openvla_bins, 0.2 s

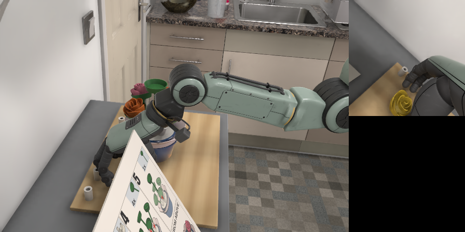R -107 140 815, -5 85 53, -100 -2 -6, 64, tips 20 14 149, 31 97 150, 8 98 150, -13 49 80. Camera 603, 5 -85 -52

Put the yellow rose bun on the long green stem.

128 133 131 128 128 128 125 128 130 128 128 126 128 128 126 128 128 128 128
